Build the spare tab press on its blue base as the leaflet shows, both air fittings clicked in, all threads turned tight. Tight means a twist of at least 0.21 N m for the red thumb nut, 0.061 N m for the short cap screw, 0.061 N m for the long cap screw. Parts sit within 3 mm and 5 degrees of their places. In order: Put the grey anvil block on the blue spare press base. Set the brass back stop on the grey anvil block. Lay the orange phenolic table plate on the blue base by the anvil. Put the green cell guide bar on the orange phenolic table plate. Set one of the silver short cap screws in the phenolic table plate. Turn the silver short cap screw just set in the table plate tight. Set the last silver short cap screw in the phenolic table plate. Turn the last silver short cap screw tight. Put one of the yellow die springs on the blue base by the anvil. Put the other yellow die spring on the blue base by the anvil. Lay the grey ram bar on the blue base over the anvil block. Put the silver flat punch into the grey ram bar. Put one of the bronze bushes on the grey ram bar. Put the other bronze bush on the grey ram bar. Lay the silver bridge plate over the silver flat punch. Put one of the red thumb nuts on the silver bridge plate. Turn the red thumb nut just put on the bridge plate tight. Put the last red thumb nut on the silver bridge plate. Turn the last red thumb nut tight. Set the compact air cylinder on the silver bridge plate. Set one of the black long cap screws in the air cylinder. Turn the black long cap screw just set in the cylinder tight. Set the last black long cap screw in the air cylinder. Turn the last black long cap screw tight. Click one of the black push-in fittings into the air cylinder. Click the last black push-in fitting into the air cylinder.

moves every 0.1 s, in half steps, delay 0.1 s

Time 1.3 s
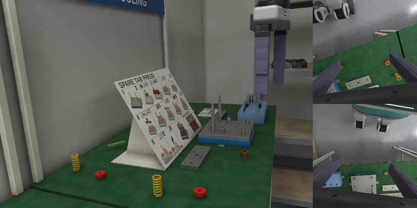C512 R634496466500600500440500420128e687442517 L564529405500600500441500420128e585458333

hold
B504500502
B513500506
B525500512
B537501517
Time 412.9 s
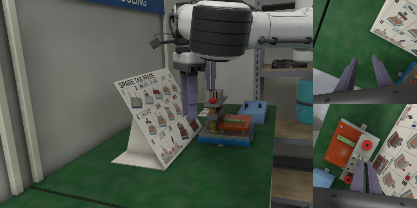C512 R549546507500600500402501518006e610486550 L520550433500600500480500598039e524495359

R498500500500610502500
R498500500500610502500
R498500500500608502500
R498500500500608500500
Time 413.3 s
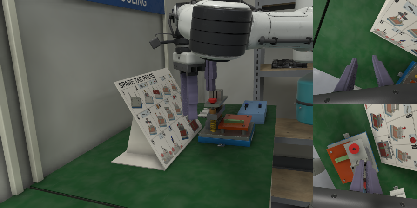C512 R549546507500600500447500584006e611484550 L520550433500600500480500598039e524495359

R498500500500610500500
R498500500502610500500
R498500500502608502500
R498500500502608502500e502482498
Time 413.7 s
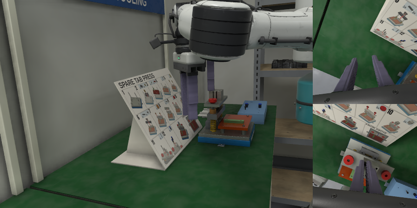C512 R549546507501600500526500597006e611482550 L520550433500600500480500598039e524495359

R498500500500610500500
R498500500500612500500
R498500500500610500500
R500500500500610500500
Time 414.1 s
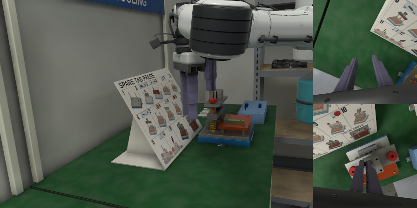C512 R549546507500600500588500547007e611479549 L520550433500600500480500598039e524495359

R500500500500606500500
R498500498500572500500
R498500500500530500500
hold
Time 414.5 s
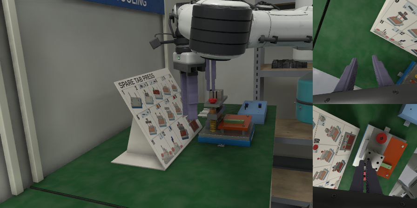C512 R549546507500600500598500478006e612477549 L520550433500600500480500598039e524495359

hold
R498500500500500500510
R498500500500500500509
hold
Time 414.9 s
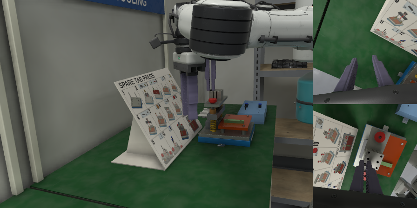C512 R549546507500600500597500475008e612477549 L520550433500600500480500598039e524495359

hold
R502500500500486500500
R502500500500450500500
R500500500500420500500
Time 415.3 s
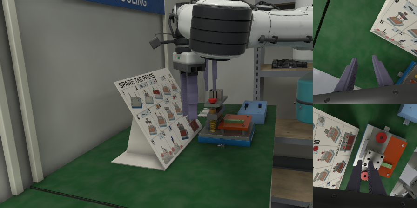C512 R549546507500600500599500484015e612477549 L520550433500600500480500598039e524495359

R500502500500408502500
R500502500500408502500
R500500500500408500500
R500500500500422500500
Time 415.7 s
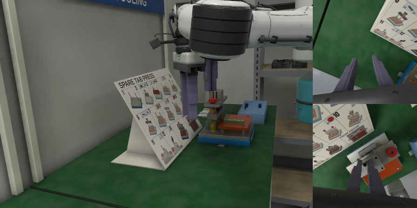C512 R549546507500600500586500550015e612479550 L520550433500600500480500598039e524495359

R500500498500458500500
R500500500
hold
hold
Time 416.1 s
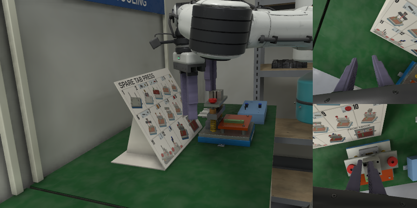C512 R549546507500600500570500572015e611481550 L520550433500600500480500598039e524495359

R500500500500500500485
hold
hold
hold
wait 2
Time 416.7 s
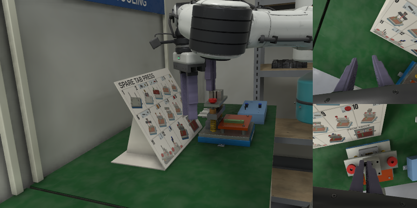C512 R549546507500600500569500572006e611481550 L520550433500600500480500598039e524495359

R498500500500512500500
R498500500500538500500e502488498
R498500500500562500500
R500500500500570500500
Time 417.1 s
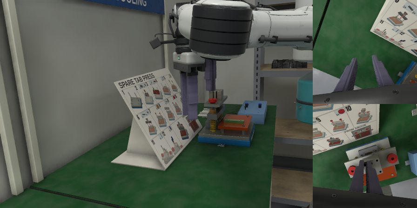C512 R549546507500600500581500558007e611480550 L520550433500600500480500598039e524495359

R500500500500560500500
R500500498500532500500
hold
hold
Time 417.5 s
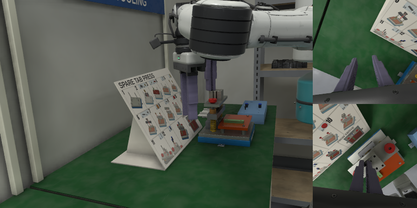C512 R549546507500600500596500527006e612478549 L520550433500600500480500598039e524495359

R500500498500500500511
hold
hold
hold
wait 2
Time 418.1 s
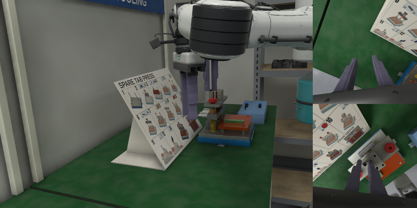C512 R549546507500600500596500527017e611478549 L520550433500600500480500598039e524495359

hold
R500492502
R500482500
R500476500
R500476500
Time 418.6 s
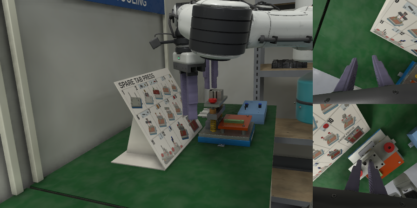C512 R549543507500600500596500527017e612477549 L520550433500600500480500598039e524495359

R500484502
hold
R500500500
hold
R500500500500500500506
R505500505500492500500
